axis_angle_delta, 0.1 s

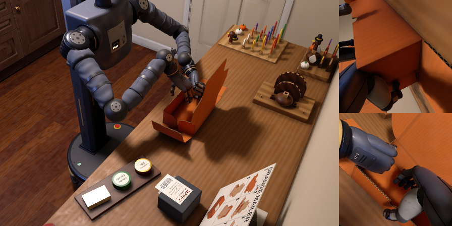R 471 -2 81, -9 -2 -100, 96 25 -10, 63, tips 15 8 124, 21 86 125, 4 86 125, -12 86 122, -28 89 109. L 565 97 53, 92 10 -39, -9 99 6, 0, tips 18 -36 106, 20 -50 107, 6 -46 63, -10 -43 56, -22 -42 51. Base. Camera 999 -1115 1118, -34 65 -68, 86 51 6

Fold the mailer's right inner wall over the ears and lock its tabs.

right position: 0.4 -0.8 3.0; rotation: -0.44 -0.27 0.86 2.1; gripper: 6.5; thumb: 0.0 -0.2 0.0; index: 0.0 0.1 0.0; middle: 0.0 0.1 0.0; ring: 0.0 0.1 0.0; little: 0.0 0.0 0.0
left position: 0.5 0.3 -0.9; rotation: 0.47 -0.81 0.35 0.7; thumb: 0.3 -2.1 -1.4; index: 0.4 1.7 -1.4; middle: 0.0 0.0 0.0; ring: 0.0 0.1 0.0; little: 0.0 0.0 0.0
